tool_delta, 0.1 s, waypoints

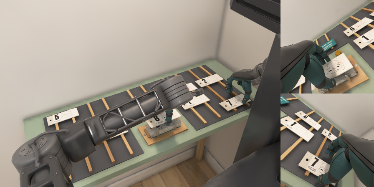R 340 597 692, -1 100 2, -44 -2 90, 61, tips 15 9 125, 24 85 126, 7 85 125, -10 40 66. L 45 582 577, 4 100 3, 42 1 -91, 48, tips 15 -16 124, 24 -79 126, 6 -78 125, -10 -41 64. Base. Camera 1469, -4 63 77, 100 6 0

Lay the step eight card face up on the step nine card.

R500500500500500500501t500500500i500500500m500500500r500500500 L500500500500499500497t500498500i500501500m500501500r500500500 B500500500
